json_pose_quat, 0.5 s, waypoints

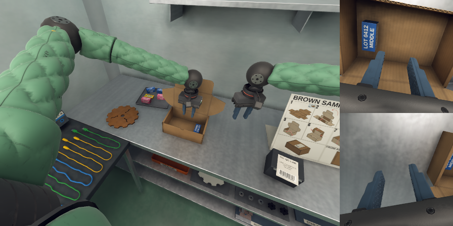R 683 -127 205, 0 0 -100, -38 93 0, 40. L 703 114 129, 0 0 -100, 12 99 0, 37. Base. Camera 143 25 660, 69 24 -69, 33 -95 0
{"right": {"position": [0.683, -0.127, 0.205], "rotation": [0.000, -0.191, 0.982, 0.001], "gripper": 0.040}, "left": {"position": [0.703, 0.114, 0.129], "rotation": [0.002, 0.062, 0.998, 0.000], "gripper": 0.037}, "base": [0.000, 0.000, 0.000]}

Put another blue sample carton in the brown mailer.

{"right": {"position": [0.683, -0.125, 0.205], "rotation": [0.000, -0.191, 0.982, 0.000]}, "left": {"position": [0.709, 0.293, 0.129], "rotation": [0.001, 0.171, 0.985, -0.003]}}
